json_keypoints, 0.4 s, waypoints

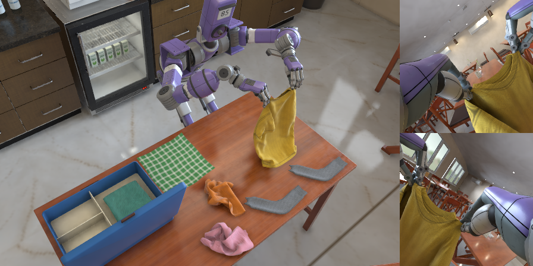R 652 -105 370, 55 25 -80, 72 33 61, 0, tips 14 43 124, 22 52 126, 5 46 124, -13 47 122. L 652 64 372, 55 -25 -79, -72 33 -61, 0, tips 15 -42 125, 21 -53 126, 3 -49 126, -13 -47 121. Base. Camera 1343 -1045 1486, -49 41 -77, 61 79 3
{"right": {"points": [585.9, -135.3, 465.7, 644.6, -108.2, 364.1, 659.1, -101.6, 376.2], "thumb": [14.2, 42.7, 124.3], "index": [22.0, 51.8, 126.1], "middle": [4.7, 45.7, 124.2], "ring": [-12.9, 47.3, 121.7]}, "left": {"points": [585.4, 94.1, 467.0, 644.6, 67.0, 365.7, 659.0, 60.3, 377.8], "thumb": [14.5, -41.6, 125.3], "index": [20.6, -53.2, 126.4], "middle": [3.0, -49.5, 125.5], "ring": [-12.9, -46.9, 121.2]}, "base": [0.0, 0.0, 0.000]}

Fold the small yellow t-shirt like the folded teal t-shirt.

{"right": {"points": [585.3, -135.0, 465.2, 643.8, -107.8, 363.6, 658.3, -101.2, 375.7], "thumb": [19.1, 75.2, 106.7], "index": [18.5, 28.8, 115.1], "middle": [5.0, 38.1, 119.7]}, "left": {"points": [583.1, 94.1, 465.9, 642.1, 67.0, 364.5, 656.5, 60.3, 376.6], "thumb": [18.8, -77.2, 107.6], "index": [19.2, -30.2, 116.2], "middle": [5.0, -39.8, 120.2], "ring": [-12.8, -47.2, 121.6]}, "base": [-0.5, 0.0, 0.000]}
